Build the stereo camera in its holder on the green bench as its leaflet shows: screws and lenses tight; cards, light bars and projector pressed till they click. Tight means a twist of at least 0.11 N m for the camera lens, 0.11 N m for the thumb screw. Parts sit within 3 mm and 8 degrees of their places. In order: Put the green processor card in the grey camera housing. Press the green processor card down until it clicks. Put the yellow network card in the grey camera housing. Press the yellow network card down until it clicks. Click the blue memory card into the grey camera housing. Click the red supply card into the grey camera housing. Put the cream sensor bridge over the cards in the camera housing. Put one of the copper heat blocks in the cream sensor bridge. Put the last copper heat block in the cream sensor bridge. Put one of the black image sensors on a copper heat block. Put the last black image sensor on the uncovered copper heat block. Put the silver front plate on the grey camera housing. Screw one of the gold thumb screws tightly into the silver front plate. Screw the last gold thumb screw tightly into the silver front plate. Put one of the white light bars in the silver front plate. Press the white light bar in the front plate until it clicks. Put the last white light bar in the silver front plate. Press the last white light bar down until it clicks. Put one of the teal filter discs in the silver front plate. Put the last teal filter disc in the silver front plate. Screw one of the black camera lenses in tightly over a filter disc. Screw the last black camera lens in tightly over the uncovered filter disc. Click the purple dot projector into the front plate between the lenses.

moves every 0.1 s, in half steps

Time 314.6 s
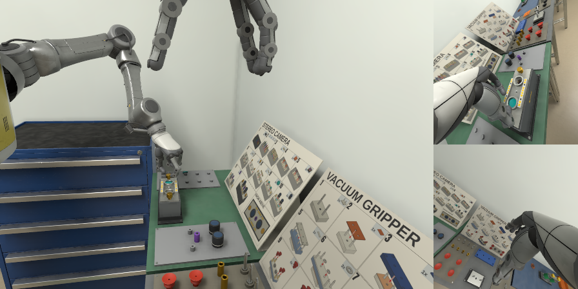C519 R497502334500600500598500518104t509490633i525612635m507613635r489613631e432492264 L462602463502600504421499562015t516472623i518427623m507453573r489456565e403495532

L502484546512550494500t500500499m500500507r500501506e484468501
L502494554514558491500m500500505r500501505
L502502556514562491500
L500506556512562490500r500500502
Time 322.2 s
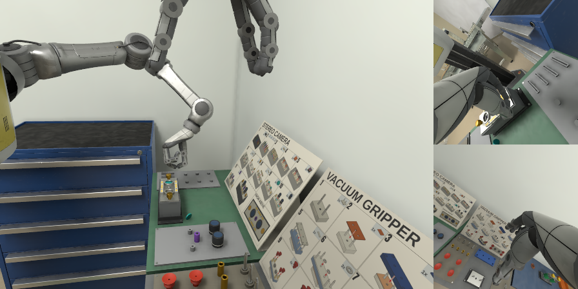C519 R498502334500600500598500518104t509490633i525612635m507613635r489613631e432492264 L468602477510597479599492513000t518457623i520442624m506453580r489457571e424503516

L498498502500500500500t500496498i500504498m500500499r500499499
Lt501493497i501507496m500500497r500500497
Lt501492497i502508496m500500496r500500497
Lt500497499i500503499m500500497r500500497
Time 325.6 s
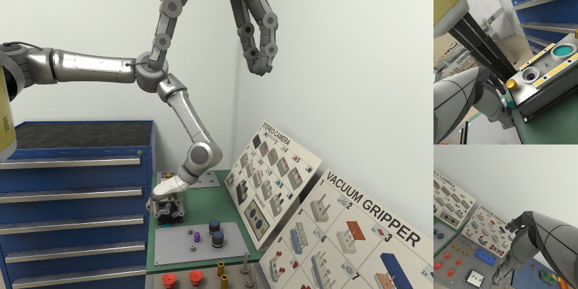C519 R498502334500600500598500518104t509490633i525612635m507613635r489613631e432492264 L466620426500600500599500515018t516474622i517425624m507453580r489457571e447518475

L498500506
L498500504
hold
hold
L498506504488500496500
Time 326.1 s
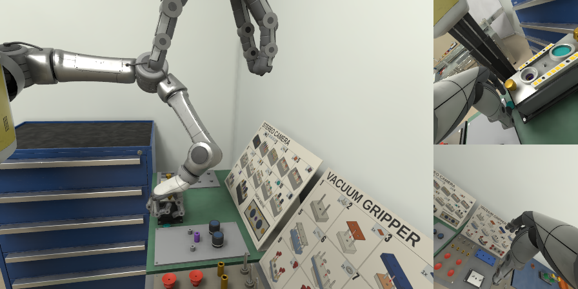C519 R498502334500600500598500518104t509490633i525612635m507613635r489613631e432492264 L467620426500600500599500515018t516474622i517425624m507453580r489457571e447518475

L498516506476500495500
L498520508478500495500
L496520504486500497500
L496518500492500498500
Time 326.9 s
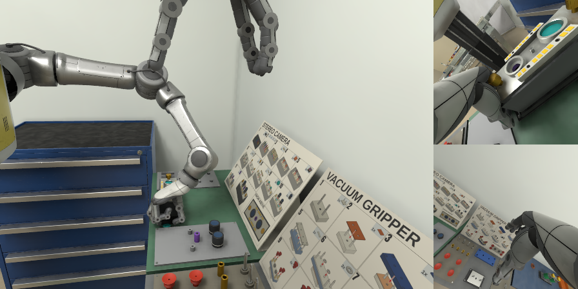C519 R498503334500600500598500518104t509490633i525612635m507613635r489613631e432492264 L467627426503599485599499515018t516474622i517425624m507453580r489457571e445524482

Lt500498500i500502500
Lt501495500i501505500
hold
Lt501495500i501505500
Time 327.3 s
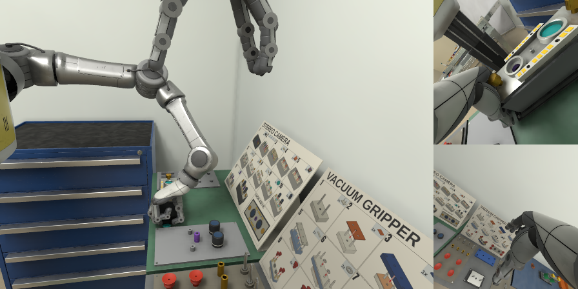C519 R498503334500600500598500518104t509490633i525612635m507613635r489613631e432492264 L467627426503599485599499515014t516471622i518428624m507453580r489457571e445524482

Lt501495500i500505500
Lt501495500i500505500
Lt501495500i500505500
Lt500498500i500503500
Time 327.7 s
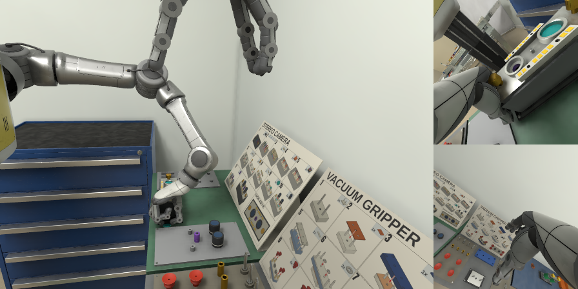C519 R498503334500600500598500518104t509490633i525612635m507613635r489613631e432492264 L467627426503599485599499515007t517466623i518433624m507453580r489457571e445524481

Lt500497499i500503498r500500499
Lt500494498i501506497m500500497r500500497
Lt501492497i502508496
Lt501492497m500500496r500500497
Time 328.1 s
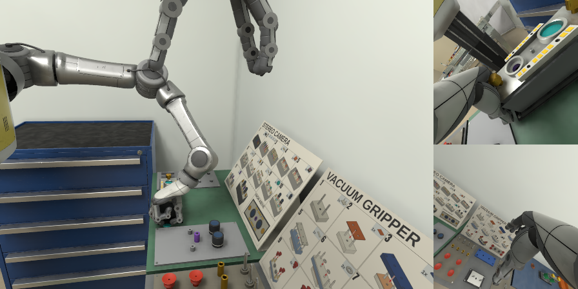C519 R498503334500600500598500518104t509490633i525612635m507613635r489613631e432492264 L467627426503599485599499515007t517466622i518433624m507453578r489457569e445524481

Lt501491497i502509496m500500497r500500497
Lt501491497i501509496m500500497r500500497
Lt501491497m500500497r500500497
hold
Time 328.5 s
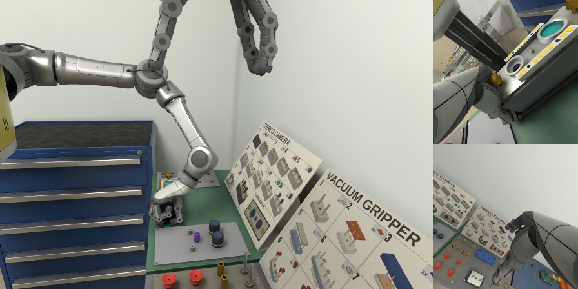C519 R498502334500600500598500518104t509490633i525612635m507613635r489613631e432492264 L467627426503599485599499515007t517466622i518433624m507453574r489457565e445524482

L498496502t501491497m500500497r500499497
L498492502
L498488502t501491497m500500497r500499498
L498486502t501494498i501507497m500499497r500499498
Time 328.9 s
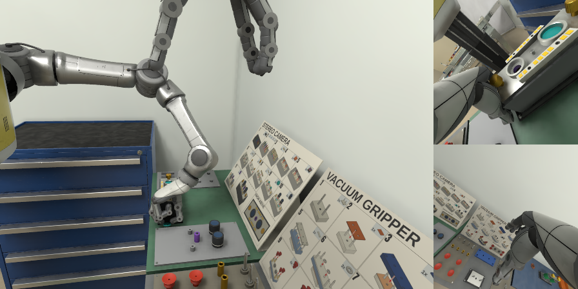C519 R498503334500600500598500518104t509490633i525612635m507613635r489613631e432492264 L467626426503599485599499515007t517466622i518433624m507453571r489456562e445523482

L496486502t501496499i501505498m500499498r500498499
L496488500m500499501r500499501
L498492500m500500502r500500502
Lm500500503r500501502
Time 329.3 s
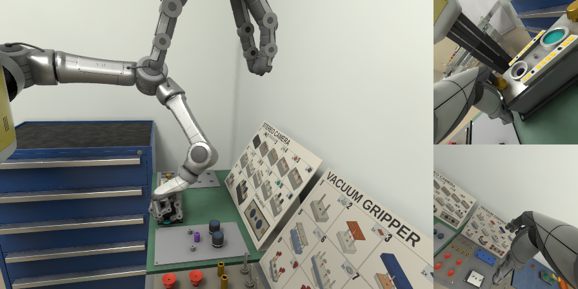C519 R498502334500600500598500518104t509490633i525612635m507613635r489613631e432492264 L467624426503599485599499515007t517467622i518433624m507452570r489454562e445521483

hold
hold
L496488500506500502500
L498478498512500504500
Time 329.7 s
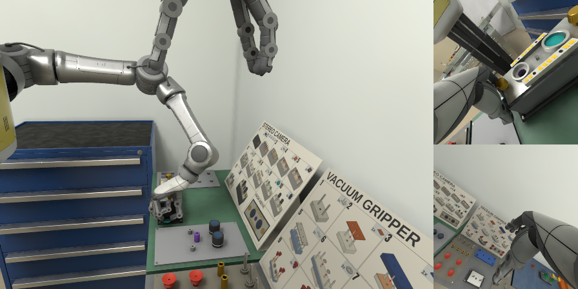C519 R498502334500600500598500518104t509490633i525612635m507613635r489613631e432492264 L467623426503599486599499515007t517466622i518433624m507452572r489455563e445521482

L498474496514500503500
L498474496514500501500
L498476496514500501500
L498478498512500504500
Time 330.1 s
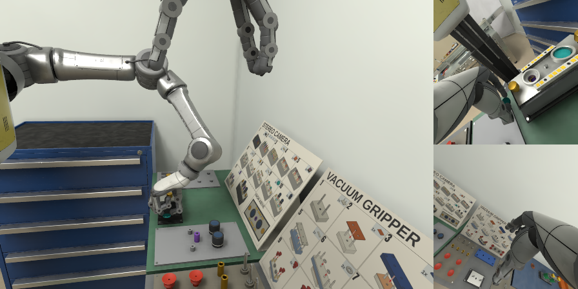C519 R498503334500600500598500518104t509490633i525612635m507613635r489613631e432492264 L467618426501600497599499515007t517466622i518433624m507452572r489455563e447516477

L498484500508500502500
hold
hold
hold
hold
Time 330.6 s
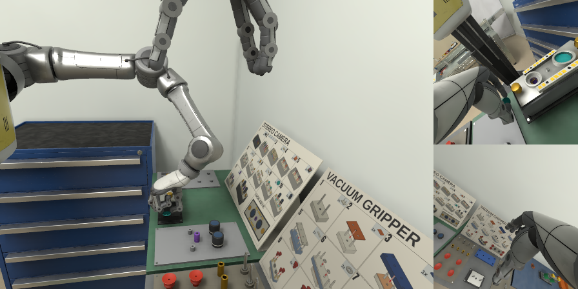C519 R498502334500600500598500518104t509490633i525612635m507613635r489613631e432492264 L467616426500600500599500515007t517466622i518433624m507452572r489455563e447514475

L496480502
L496460504
L498452508500498500500
L496456512
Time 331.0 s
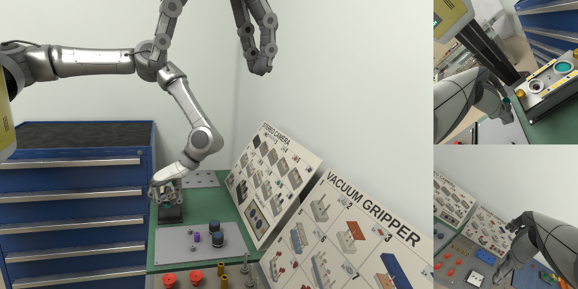C519 R497502334500600500598500518104t509490633i525612635m507613635r489613631e432492264 L467608427500600500599500516007t517466622i518433624m507452572r489455563e446509477

L497462520
L495466526
L495472532500498502500
L493478536
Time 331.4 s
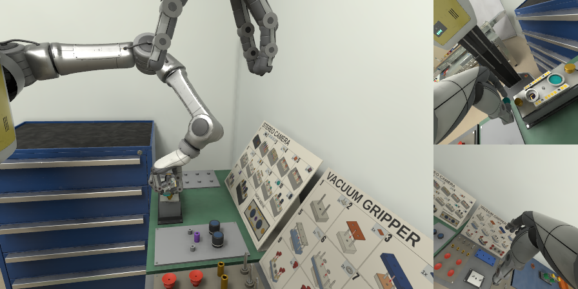C519 R498503334500600500598500518104t509490633i525612635m507613635r489613631e432492264 L466602432500600500599500517007t517466622i518433624m507452572r489455563e444504482

L494486544500498500500
L494492550
L492500552500498500500
L494508548e491502522
